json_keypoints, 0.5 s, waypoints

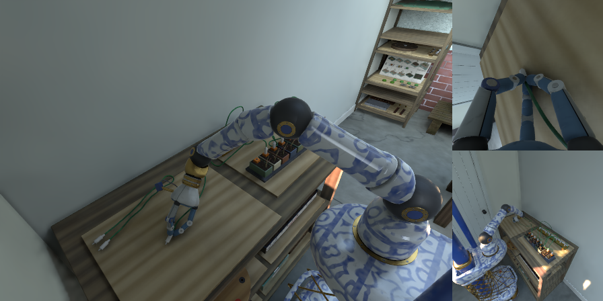R 535 378 871, -19 72 -67, 17 -65 -74, 1, tips 0 -14 145, 6 2 146, -6 3 146. Base. Camera 101 562 1537, 55 -55 -63, -72 -69 -3
{"arm": {"points": [558.0, 292.6, 951.7, 533.0, 385.4, 879.1, 536.7, 371.5, 863.2], "thumb": [0.0, -13.6, 145.4], "index": [5.9, 2.5, 146.1], "middle": [-5.7, 2.5, 146.3]}, "base": [0.0, 0.0, 0.000]}

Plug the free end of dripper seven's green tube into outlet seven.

{"arm": {"points": [558.0, 292.9, 960.0, 533.2, 385.0, 886.5, 536.6, 372.0, 871.7], "thumb": [0.0, -5.0, 141.3], "index": [-7.6, -4.4, 137.5], "middle": [7.7, -4.2, 137.7]}, "base": [0.0, -0.3, 0.000]}
